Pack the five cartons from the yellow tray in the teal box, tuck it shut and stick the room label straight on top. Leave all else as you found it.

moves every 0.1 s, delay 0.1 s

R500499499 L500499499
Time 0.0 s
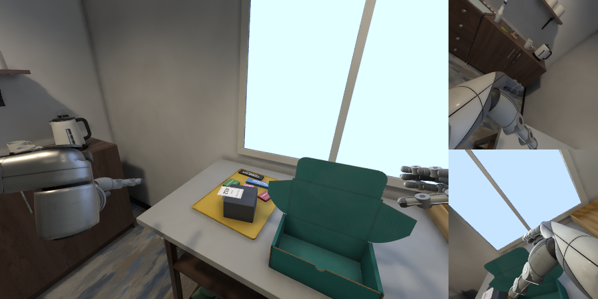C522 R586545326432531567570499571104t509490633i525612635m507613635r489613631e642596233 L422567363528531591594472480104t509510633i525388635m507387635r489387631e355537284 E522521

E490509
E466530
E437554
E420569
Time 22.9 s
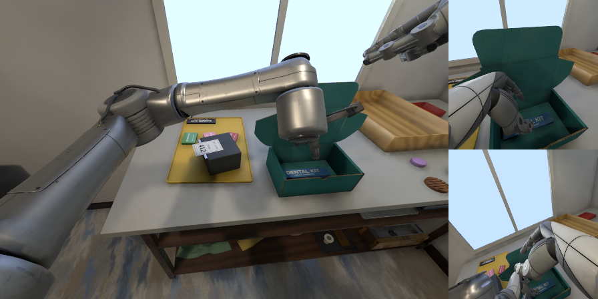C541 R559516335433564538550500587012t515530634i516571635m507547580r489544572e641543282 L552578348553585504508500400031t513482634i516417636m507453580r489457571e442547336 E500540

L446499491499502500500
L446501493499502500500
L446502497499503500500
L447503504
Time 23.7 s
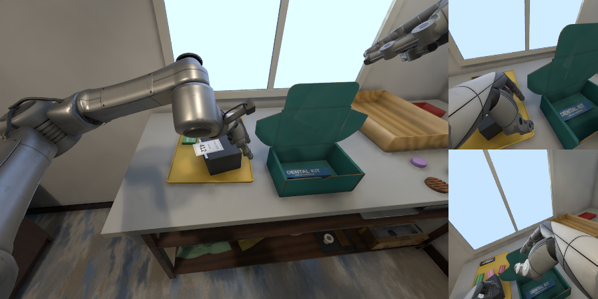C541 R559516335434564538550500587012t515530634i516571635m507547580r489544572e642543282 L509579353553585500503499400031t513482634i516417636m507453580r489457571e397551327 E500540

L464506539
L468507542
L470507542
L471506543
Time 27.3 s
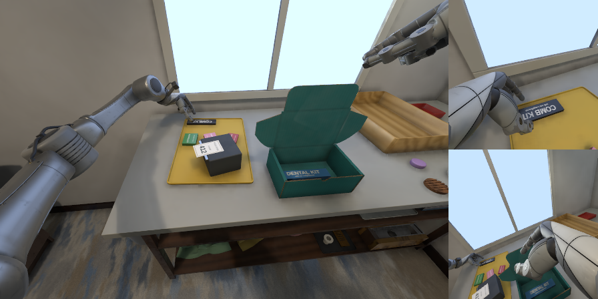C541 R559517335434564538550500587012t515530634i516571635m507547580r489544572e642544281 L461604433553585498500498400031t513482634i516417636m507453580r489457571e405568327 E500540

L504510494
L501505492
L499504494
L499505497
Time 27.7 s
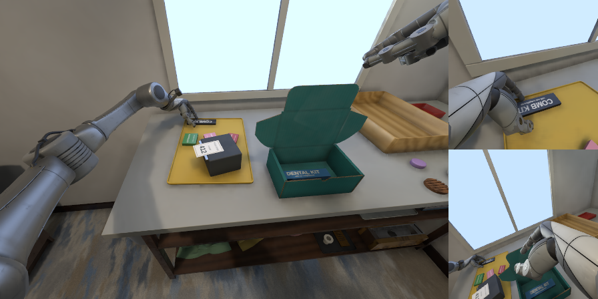C541 R559517335434564538550500587012t515530634i516571635m507547580r489544572e642544281 L462607431553585498500498400031t513482634i516417636m507453580r489457571e403570326 E500540

L500503498
hold
Lt500499500
hold
Lt500499500i500502500
Lt501496500i500506500
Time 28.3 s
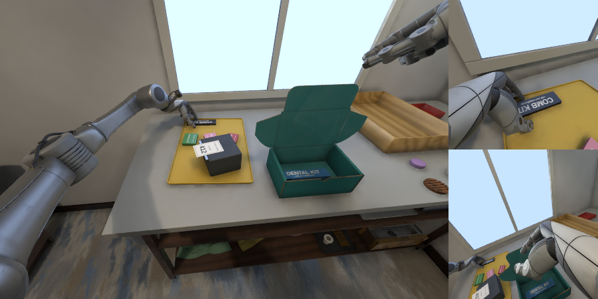C541 R559517335434564538550500587012t515530634i516571635m507547580r489544572e642544282 L462608431553585498500498400030t513482634i516417636m507453580r489457571e403571327 E500540

Lt501492500i500509500
Lt502489500i500510500
Lt502489500i500506500
Lt500499500i500502500
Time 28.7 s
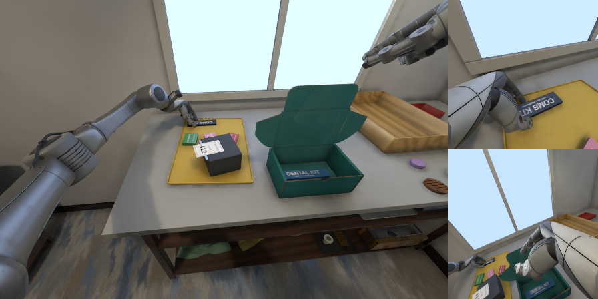C541 R559517335434564538550500587012t515530634i516571635m507547580r489544572e642544282 L462608431553585498500498400020t514475635i516426636m507453580r489457571e403571327 E500540

Lt500497499i500506499m500500499
Lt500493498i501510498m500500497r500500497
Lt501488497i502513496m500500496
Lt501488497r500500497
L499500499t501486497i501512497m500500497r500500497
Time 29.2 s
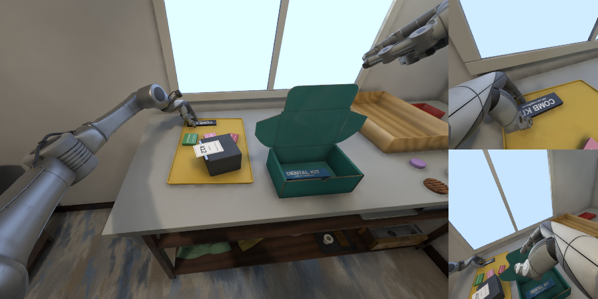C541 R559517335434564538550500587012t515530634i516571635m507547580r489544572e642544282 L462608431553585498500498400019t514475634i517428635m507453577r489457568e403571327 E500540

Lt501486498m500500497r500500497
Lt501487498m500500497r500500497
Lt501487497m500500497r500499497
Lt501487497m500500497r500499497
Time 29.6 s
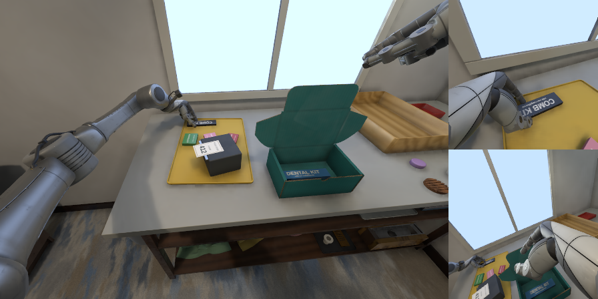C541 R559517335434564538550500587012t515530634i516571635m507547580r489544572e642544282 L462608431553585498500498400018t514475634i516428635m507453573r489456565e403571327 E500540

Lt501487497m500500497r500499497
L499498499t501487497m500500497
L499487498t501487497m500499497r500499498
L501474496t501489498i502511498
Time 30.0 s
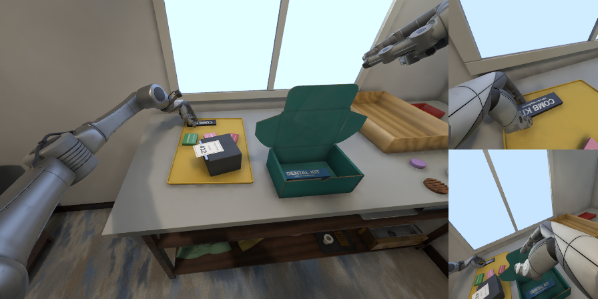C541 R559517335434564538550500587012t515530634i516571635m507547580r489544572e642544281 L462607431553585498500498400018t514475634i516428635m507452569r489455561e403570326 E500540

L505466485t500493499i501507499r499498499
L510468473t500494499i501506499m500500501r500499501
L514473461t500493499i501507498m500500502r500500502
L517479454t500491499i501508498
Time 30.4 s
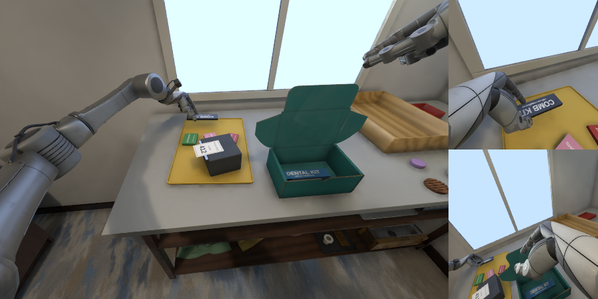C541 R559517335434564538550500587012t515530634i516571635m507547580r489544572e642544281 L467594421553585499500499400019t514475634i516427636m507452569r489454562e393563323 E500540

L519483450t500490498i501510497
L519484450t500489498m500500499r500500499
L519483450t500488497i501511497r500499498
L520483450t500486497i502512497m500500498e487492492
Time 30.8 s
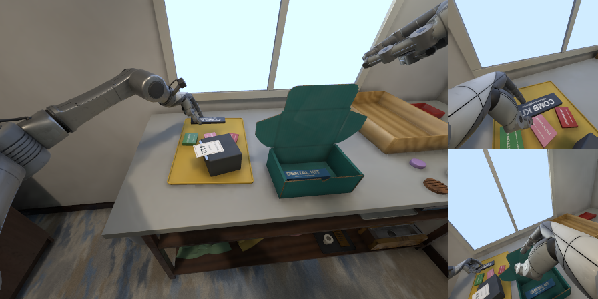C541 R559517335434564538550500587012t515530634i516571635m507547580r489544572e642544282 L475587401553585499501499400019t514475634i516428635m507452569r489454561e383558318 E500540

L520483450t500487497
L519483450t500487497
L519482450t500487497
L520483450t500487497
